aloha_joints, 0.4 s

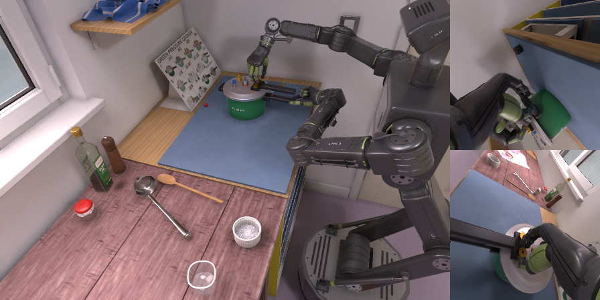R joints 90 47 -78 61 114 -79 -55, 586 -292 186, 0 0 -100, 38 93 0, 29, tips 15 24 124, 24 69 126, 6 69 125, -10 40 66, -21 39 59. L joints 62 -13 -90 95 1 -74 -19, 420 -254 114, 95 2 -30, 7 96 27, 23, tips 15 -27 124, 24 -64 126, 6 -67 125, -10 -43 56, -22 -42 51. Torso joints 446. Base. Camera 230 899 877, 32 -67 -67, -93 -37 -7
[1.086, -0.234, -1.577, 1.663, 0.009, -1.293, -0.324, 0.24, 0.015, -0.027, 0.124, 0.024, -0.064, 0.126, 0.006, -0.067, 0.125, -0.010, -0.043, 0.056, -0.022, -0.042, 0.051, 1.579, 0.820, -1.363, 1.057, 1.993, -1.372, -0.959, 0.31, 0.015, 0.024, 0.124, 0.024, 0.069, 0.126, 0.006, 0.069, 0.125, -0.010, 0.040, 0.066, -0.021, 0.039, 0.059, 0.446, 0.000, 0.000, 0.000]

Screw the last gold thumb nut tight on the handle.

[1.086, -0.234, -1.577, 1.665, 0.009, -1.296, -0.324, 0.08, 0.014, -0.036, 0.122, 0.024, -0.062, 0.125, 0.006, -0.059, 0.122, -0.010, -0.043, 0.055, -0.022, -0.042, 0.050, 1.580, 0.814, -1.363, 1.046, 1.992, -1.374, -0.964, 0.31, 0.014, 0.025, 0.124, 0.023, 0.069, 0.125, 0.006, 0.069, 0.125, -0.010, 0.040, 0.066, -0.021, 0.039, 0.059, 0.446, 0.000, 0.000, 0.000]
